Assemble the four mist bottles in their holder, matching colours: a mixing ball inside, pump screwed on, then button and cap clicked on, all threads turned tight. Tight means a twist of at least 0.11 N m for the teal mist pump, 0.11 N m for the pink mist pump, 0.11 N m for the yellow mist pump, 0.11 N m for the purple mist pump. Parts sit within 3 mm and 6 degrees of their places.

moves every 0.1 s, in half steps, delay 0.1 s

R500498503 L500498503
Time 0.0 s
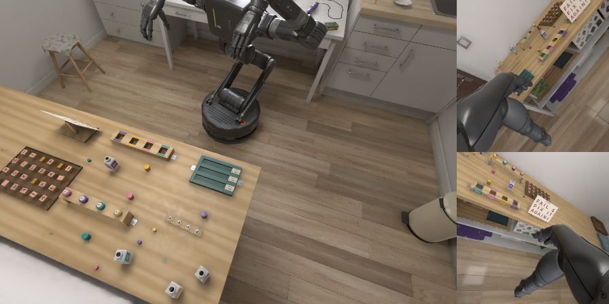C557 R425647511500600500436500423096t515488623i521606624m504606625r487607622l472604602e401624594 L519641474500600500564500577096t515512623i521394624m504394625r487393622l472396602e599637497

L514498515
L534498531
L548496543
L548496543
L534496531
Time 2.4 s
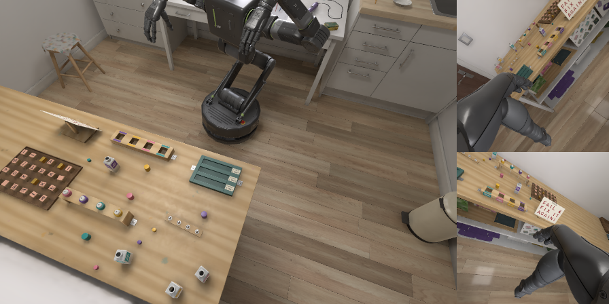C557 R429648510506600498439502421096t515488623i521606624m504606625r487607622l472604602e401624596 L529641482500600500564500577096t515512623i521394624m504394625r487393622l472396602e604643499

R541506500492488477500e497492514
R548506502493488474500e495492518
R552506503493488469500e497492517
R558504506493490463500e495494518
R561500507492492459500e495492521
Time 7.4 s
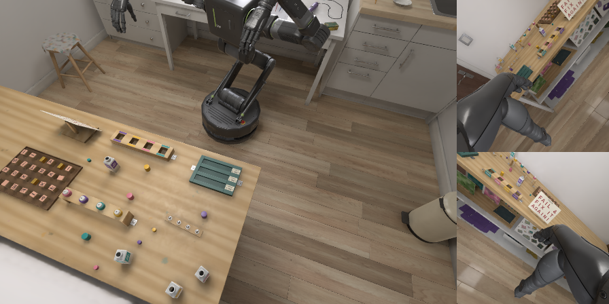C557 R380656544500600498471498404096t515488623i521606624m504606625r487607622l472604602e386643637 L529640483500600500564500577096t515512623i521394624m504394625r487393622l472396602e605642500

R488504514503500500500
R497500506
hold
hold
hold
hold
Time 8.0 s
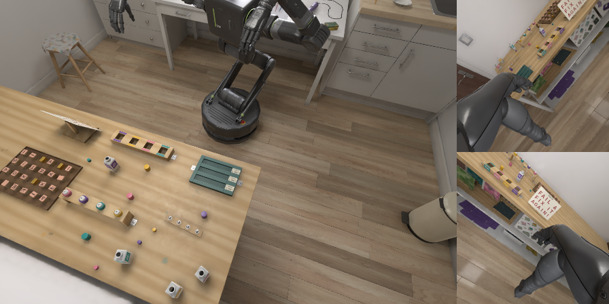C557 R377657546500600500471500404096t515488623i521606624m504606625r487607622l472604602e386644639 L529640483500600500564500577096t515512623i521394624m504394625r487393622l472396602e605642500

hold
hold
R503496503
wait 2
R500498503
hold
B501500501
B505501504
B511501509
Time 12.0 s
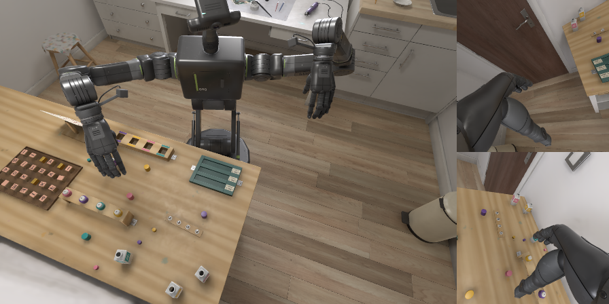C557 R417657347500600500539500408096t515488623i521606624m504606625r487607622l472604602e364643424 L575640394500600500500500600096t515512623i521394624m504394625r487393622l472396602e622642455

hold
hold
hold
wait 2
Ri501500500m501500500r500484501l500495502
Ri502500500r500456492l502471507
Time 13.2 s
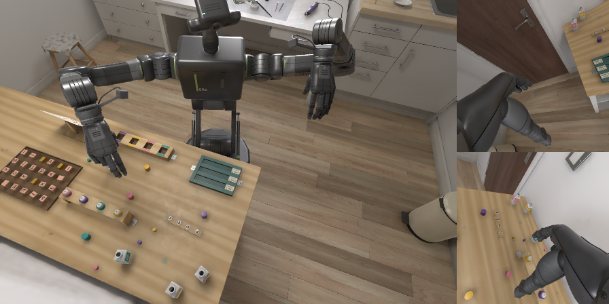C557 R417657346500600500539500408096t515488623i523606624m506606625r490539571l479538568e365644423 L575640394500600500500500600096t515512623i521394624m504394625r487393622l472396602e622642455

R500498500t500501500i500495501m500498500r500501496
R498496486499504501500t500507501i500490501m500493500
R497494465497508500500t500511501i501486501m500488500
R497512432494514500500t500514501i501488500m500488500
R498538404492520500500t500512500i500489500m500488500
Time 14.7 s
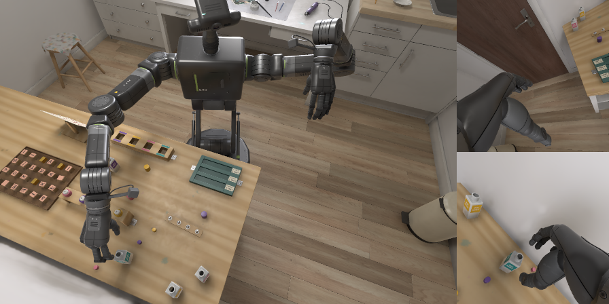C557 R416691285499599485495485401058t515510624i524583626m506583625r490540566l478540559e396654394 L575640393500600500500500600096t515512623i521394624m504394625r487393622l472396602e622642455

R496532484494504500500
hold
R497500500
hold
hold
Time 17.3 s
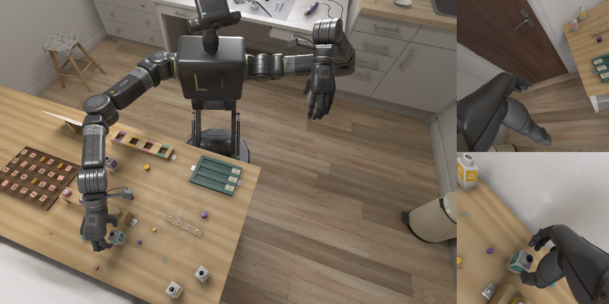C557 R407702298500600500489500401049t515515624i524579626m506578625r490540566l478540559e388658398 L575640393500600500500500600096t515512623i521394624m504394625r487393622l472396602e622642455

R500524503t500504500i500494500m500495500
R500514503t500504500i500494500m500495500
Rt500504500i500494500m500495500
Rt500504500i500494500m500495500
Rt500504500i500494500m500495500
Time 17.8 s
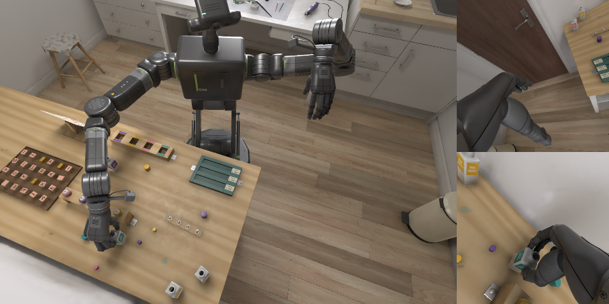C557 R407707298500600500489500401035t515520624i524570626m506570625r490540566l478540559e388660398 L575640394500600500500500600096t515512623i521394624m504394625r487393622l472396602e622642455

Rt500504500i500494500m500495500
R499494501t500501500i500498500m500499500
R499472501t500508499i499496499m500498499
R499444501t501515497i499494498m500495498r500500497l500500498
R499410501t501519495i499491497m500492497l501500497
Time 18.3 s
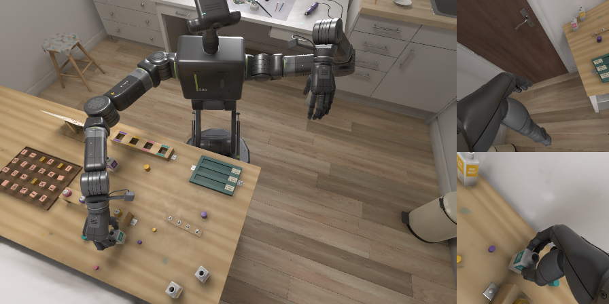C557 R407705298500600500489500401032t515521625i524566626m506567626r490540566l478540559e388660398 L575640393500600500500500600096t515512623i521394624m504394625r487393622l472396602e622642455

R500392506r500500497
R505380520501494499500t502519496i499489497m500490497r500500497l501501498e501442507
R510384540501484499500t502518496l501501498
R517414577500470500500r500500497l500500498
R525454610500456500500l500500498
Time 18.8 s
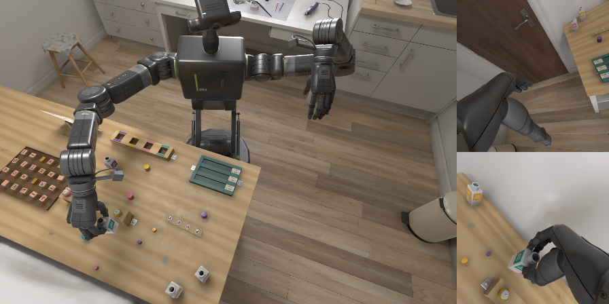C557 R408677303500600500496500400029t515522624i524566626m507567626r490540561l479540555e388648399 L575640393500600500500500600096t515512623i521394624m504394625r487393622l472396602e622642456

R528492627500450500500r500501497l500500498e411514572
R532512631501448499500e419518575
R535524632501446499500r500501498l500501498
R536528633501446499500
R535528632501446499500
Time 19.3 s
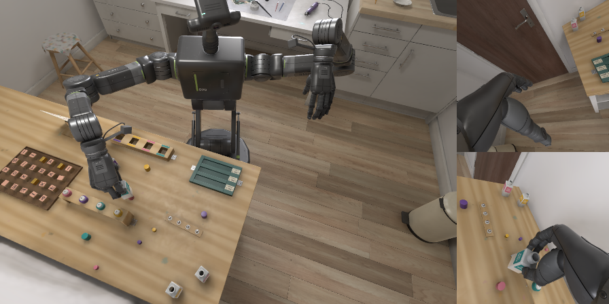C557 R416677333500600499538499407029t515522624i524566626m507566626r490541557l478541552e368651417 L575640394500600500500500600096t515512623i521394624m504394625r487393622l472396602e622642455

R535528632501448499500r500501499l500501499
R535526632501446499500
R536526633503446500500e466510567
R535528632503448500500t502519495r499502499
R536530630501448499500
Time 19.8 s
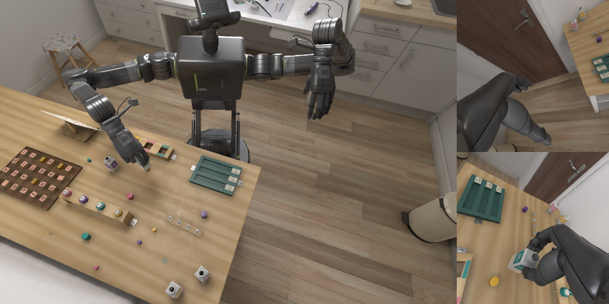C557 R425684366499600499574500433029t515522624i524566626m507566626r490542556l478542551e357656434 L575640394500600500500500600096t515512623i521394624m504394625r487393622l472396602e622642455

R533534624503450497500
R530538612503454497500
R522542580501466499500
R512542546501480499500
R505528520
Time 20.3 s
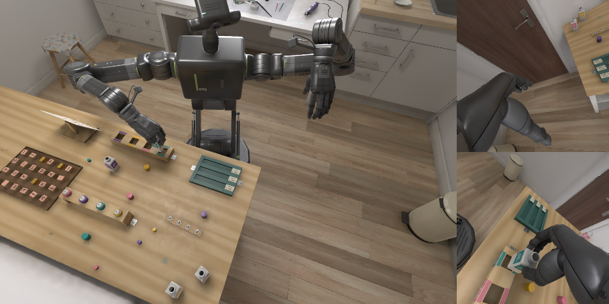C557 R432693391500600499593500464029t515522624i524566626m507566626r490543556l478542551e352659448 L575640394500600500500500600096t515512623i521394624m504394625r487393622l472396602e622642455

hold
hold
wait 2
Rt503519495
R500500497
hold
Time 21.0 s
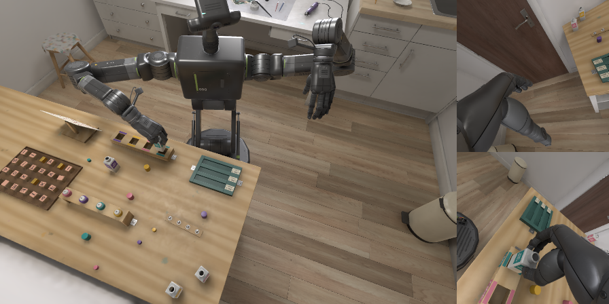C557 R432696393500600500594500466029t516522624i524566626m507566626r490543556l478542551e352659449 L575640394500600500500500600096t515512623i521394624m504394625r487393622l472396602e622642455

hold
hold
R503504497
R507512496
R506522497
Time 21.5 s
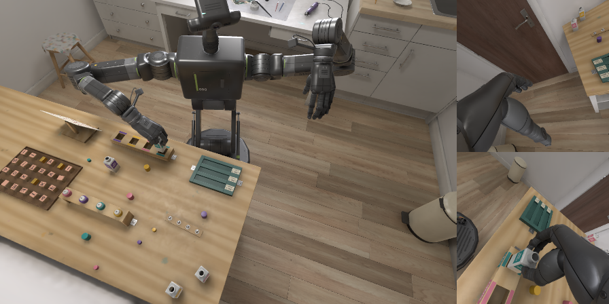C557 R433696392500600500594500466029t517522624i524566626m507566626r490543556l478542551e352660449 L575640394500600500500500600096t515512623i521394624m504394625r487393622l472396602e622642455

R501526499
R500528500
R500526500
R500522500
R499518501
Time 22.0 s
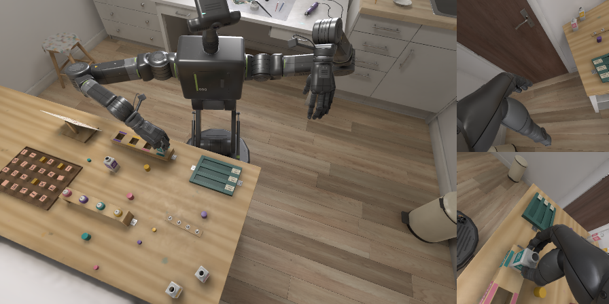C557 R433703392500600500594500466029t517522624i524566626m507566626r490543556l478542551e352661448 L575640394500600500500500600096t515512623i521394624m504394625r487393622l472396602e622642455

R499510501
R499504501
hold
hold
R500498500t500510498i499495499m500496498
Rt500499500i500499500m500499500
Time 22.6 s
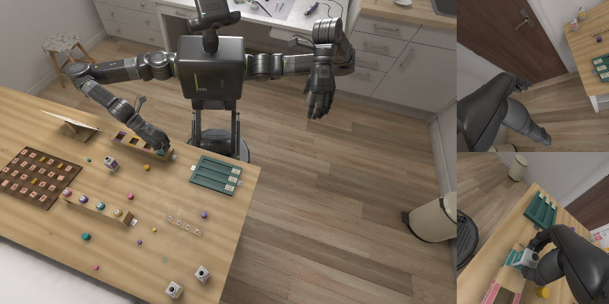C557 R433705392500600500594500466029t517522624i524566626m507566626r490543556l478542551e352661449 L575640394500600500500500600096t515512623i521394624m504394625r487393622l472396602e622642455

R500496500i500501500m500501500
R500492500t500499500i500502500m500502500
R500478500t500499500i500502500m500503500
R500462500t500498500i500503500m500503500
R500446500t500493500i500510500m500509500r500498504l501498502
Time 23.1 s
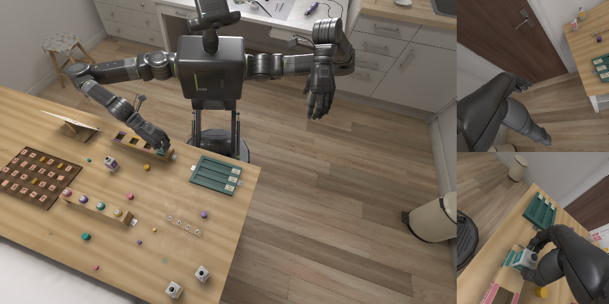C557 R433704392500600500594500466034t516520625i525568626m507569626r490543556l478542551e352661448 L575640394500600500500500600096t515512623i521394624m504394625r487393622l472396602e622642455

R500438500t499495500r500499503l500499502
R500444500t499498500i499506500r500498507l500499504
R499456501r500500504l500499503e503486492
R499476501r500500504l501498504e502490496
Rr500500502l501499503e501494499
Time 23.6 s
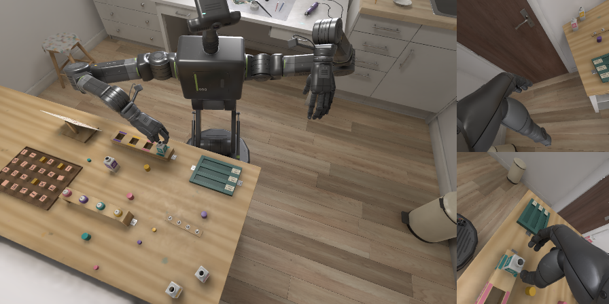C557 R433690392500600500594500466048t516515625i524578626m507578626r490541562l478540555e352659447 L575640394500600500500500600096t515512623i521394624m504394625r487393622l472396602e622642455

Rr500500502l501499504
Rr500500502l500500502
Rl500500502
Rr500499501 B501502502
B506510509
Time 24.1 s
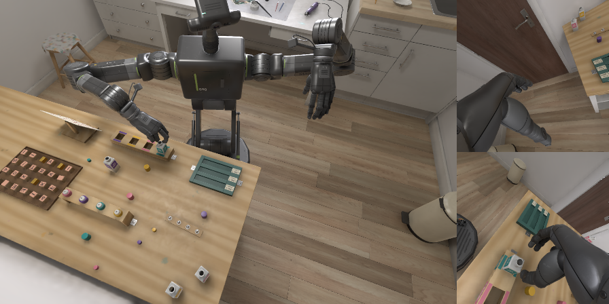C557 R433690392500600500594500466048t516515625i524578626m507578626r490541565l478539559e352658447 L575640394500600500500500600096t515512623i521394624m504394625r487393622l472396602e622642455

Rr500499501 B513521518
R507498496 B520533528
R513498493500500503500 B525542536
R509498495 B528549542
B530553546
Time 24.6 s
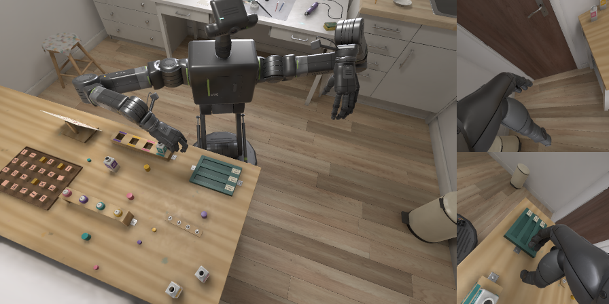C557 R458690378500600500597500475048t516515625i524578626m507578626r490540566l478539560e368658428 L598640393500600500491500600096t515512623i521394624m504394625r487393622l472396602e637643459

B532555548
B532555548
B530553546
B527547541
B523540535
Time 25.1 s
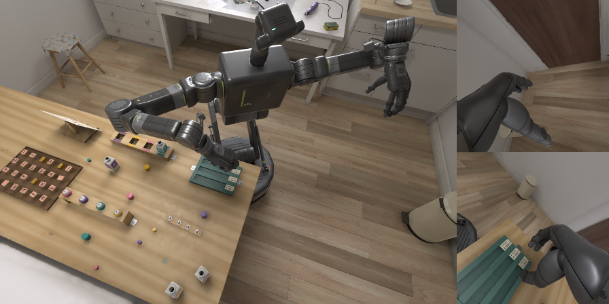C557 R501690360500600500600500490048t516515625i524578626m507578626r490540566l478539560e409658393 L638641397500600500476500597096t515512623i521394624m504394625r487393622l472396602e668642469

B518531527
B512521518
B506510509
hold
hold
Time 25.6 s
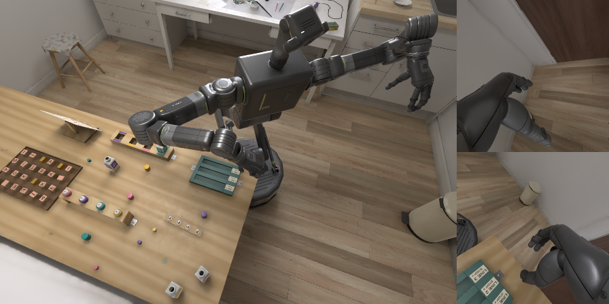C557 R527690354500600500600500499048t516515625i524578626m507578626r490540566l478539560e432658378 L660641403500600500467500594096t515512623i521394624m504394625r487393622l472396602e683642477

hold
hold
hold
hold
hold
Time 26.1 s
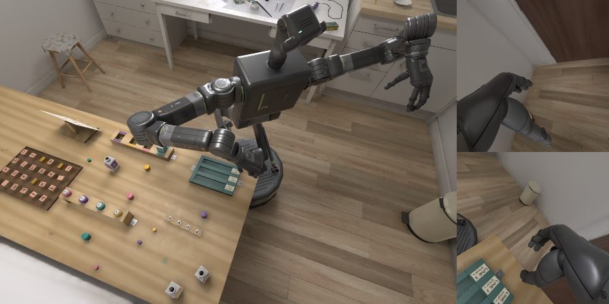C557 R526690354500600500600500499048t516515625i524578626m507578626r490540566l478539560e432658378 L659640403500600500467500594096t515512623i521394624m504394625r487393622l472396602e683642477

hold
R489484485500510500500t499496500i500504500m500504500
R476472465500522500500t499495500i500506500m500506500
R456474432500542500500
R439488407500558500500
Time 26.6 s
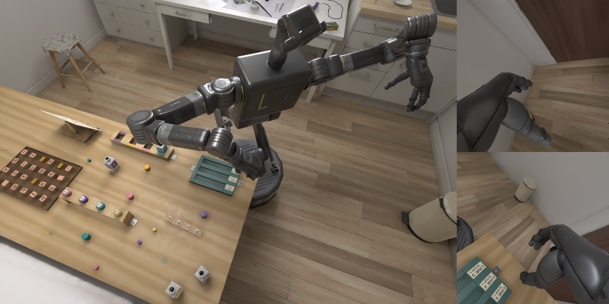C557 R524687351500600500600500492054t515513625i524581626m507581626r490540566l478539560e431658379 L659640403500600500467500594096t515512623i521394624m504394625r487393622l472396602e683642477

R428498390500568500500t500499500
R425502387500570500500
R424504382500572500500
R425506384499572501500
R427506385499572501500
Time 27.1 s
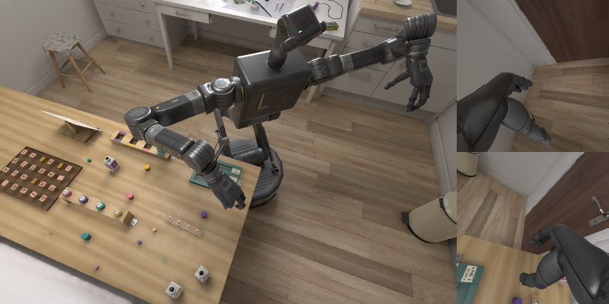C557 R505686322500600501577500436058t515510625i524584626m507583626r490540566l478539560e428658384 L659640403500600500467500594096t515512623i521394624m504394625r487393622l472396602e683642477

R428506384499572501500
R428506384497572500500
R427506385499572501500e524494464
R427506385499572501500
R428504384499572501500
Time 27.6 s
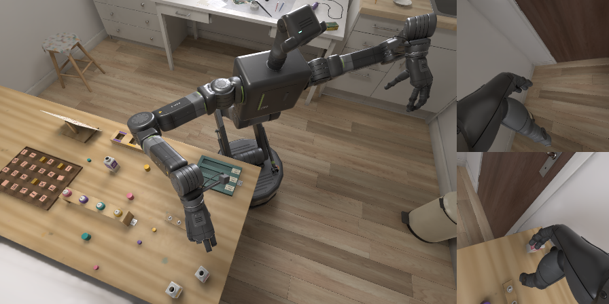C557 R489688296501600501531501405059t515510625i524584626m507584626r490540566l478539560e432658378 L659640403500600500467500594096t515512623i521394624m504394625r487393622l472396602e683642477

R429506385499572501500
R427508385499572501500
R429514388500570503500
R436522398500564503500
R455530427497546503500
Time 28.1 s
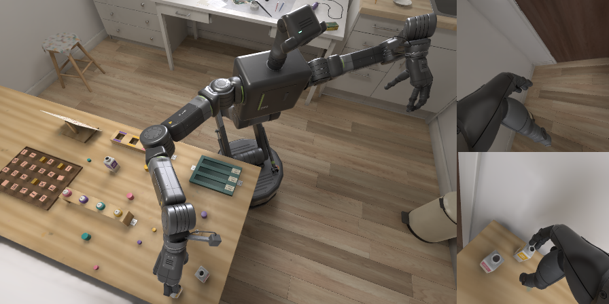C557 R470690268501600501471501404059t515510625i524584626m507584626r490540566l478539560e446657362 L659640403500600500467500594096t515512623i521394624m504394625r487393622l472396602e683642477

R473532459497528503500
R489522485
Re506496495
hold
hold
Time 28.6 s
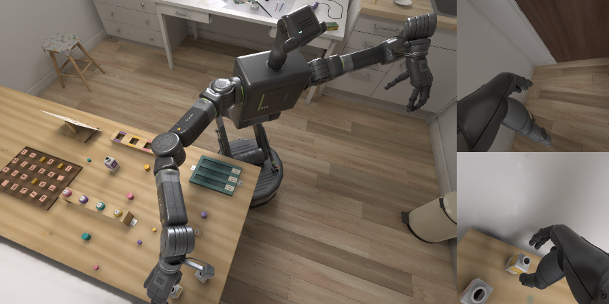C557 R464696257500600500450500414059t515510625i524584626m507584626r490540566l478539560e456658355 L659640403500600500467500594096t515512623i521394624m504394625r487393622l472396602e683642477

hold
hold
hold
R501496501
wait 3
R496514504t500503500i500499500m499497500
R491530505t500505500i500497500m499495500
R488538505m500495500
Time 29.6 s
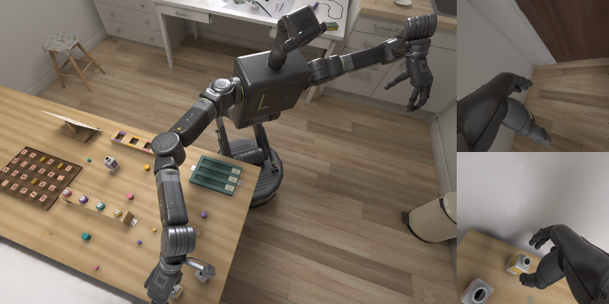C557 R464697257500600500450500414058t515511625i524584626m507583626r490540566l478539560e456658355 L659640403500600500467500594096t515512623i521394624m504394625r487393622l472396602e683642477

R494534503t500504500i500496500m500494500
R497530503t500504500i500495500m500494500
R500524503t500504500i500495500m500494500
Rt500504500i500494500m500494500
R500502503t500504500i500493500m500494500
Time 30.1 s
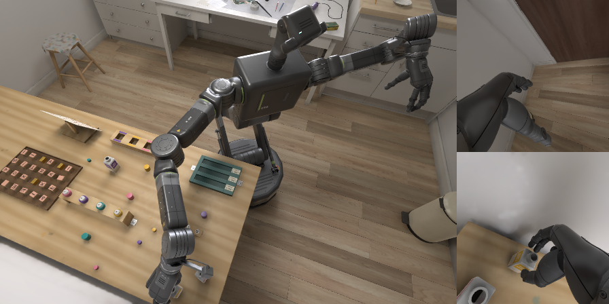C557 R462705257500600500450500414045t515517625i524578626m506575626r490540566l478539560e455661356 L659640403500600500467500594096t515512623i521394624m504394625r487393622l472396602e683642477

Rt500504500i500493500m500494500
Rt500505500i500493500m500494500
Rt500502500i500493500m500499500
R500494500t500500499i500492499
R501470501t500508498i500496498m500495498r500500499l501500499
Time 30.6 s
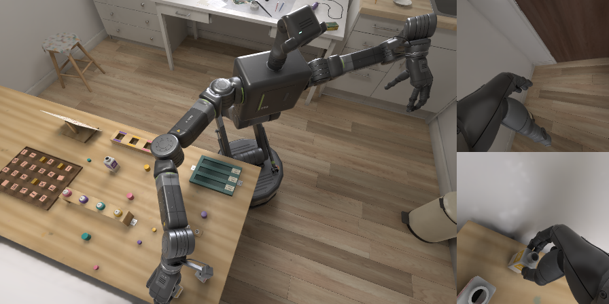C557 R462707258500600500450500414032t515521625i524568626m506567626r490540566l478539560e454662356 L659640403500600500467500594096t515512623i521394624m504394625r487393622l472396602e683642477

R501440501t501516497i499495498m500492497r500500497l501500497
R500406503t502522495i499493497m500491496
R504390507500498500500m500491497r500500497l501500497
R527384524500484500500t502519496r500500497l501500497e494456508
R556398543500468500500i498491498m499491497e477462519
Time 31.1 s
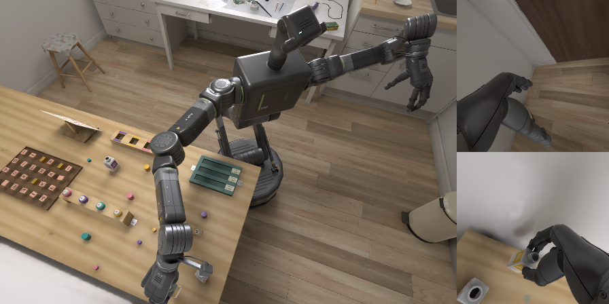C557 R463691258500600500450500413029t515522624i524566625m507566625r490540563l479539557e456656355 L659640403500600500467500594096t515512623i521394624m504394625r487393622l472396602e683642477

R584430564500450500500r500500497l500500498e461482528
R602464578500440500500r500501497l500500498e455500534
R610488584500434500500
R614500585501432499500r500501497l500501498
R614506585501432499500
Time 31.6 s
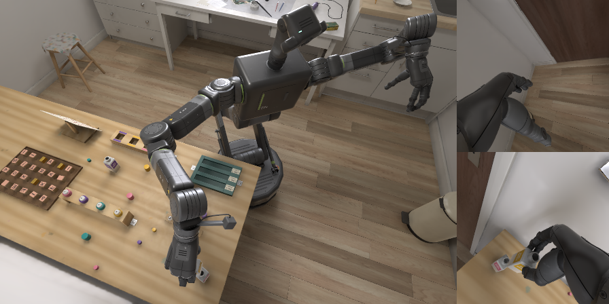C557 R480676271500600499483499401029t515523624i523567626m506566626r490540559l479539554e447652362 L659640403500600500467500594096t515512623i521394624m504394625r487393622l472396602e683642477

R613512584501432499500
R603526579501436499500r500501499l500501499
R592544570501444499500e494512505
R562554546501464499500
R530552524501482499500r499501499l500501500
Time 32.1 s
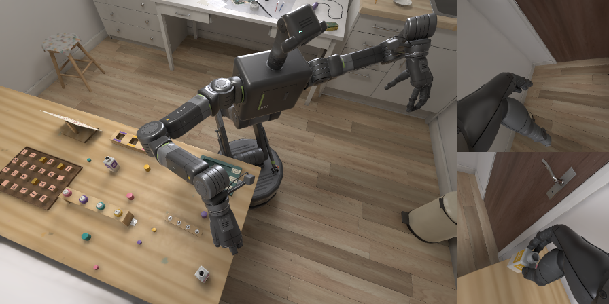C557 R509681292499600499542500409029t515523624i523567626m506566626r490542557l478541551e443656365 L659640403500600500467500594096t515512623i521394624m504394625r487393622l472396602e683642477

R507536507
R501514501
hold
hold
hold
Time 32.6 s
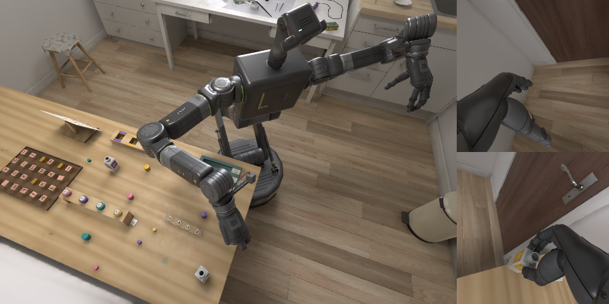C557 R513688295500600500549500413029t515523624i523567626m506566626r489542556l478542551e443658365 L659640403500600500467500594096t515512623i521394624m504394625r487393622l472396602e683642478

B499500498
B498499490
B496499480
B493498468
B490498458
B488497449
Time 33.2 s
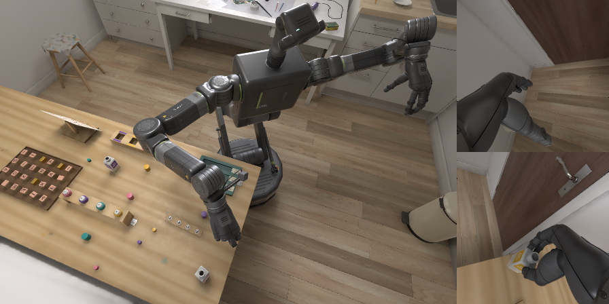C557 R504688298500600500545500410029t515523624i523567626m506566626r489542556l478542551e437658372 L655641398500600500472500596096t515512623i521394624m504394625r487393622l472396602e683642472

B487497441
B486497434
B484497428
B483496425
B482496420
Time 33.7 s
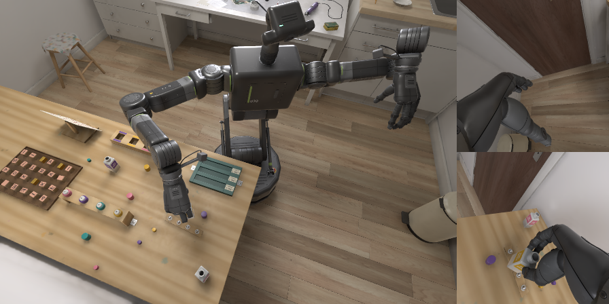C557 R466688318500600500523500403029t515523624i523567626m506566626r489542556l478542551e418658406 L636640382500600500494500600096t515512623i521394624m504394625r487393622l472396602e680642447

B482496419
B482497419
B482497421
B483497425
B484496430
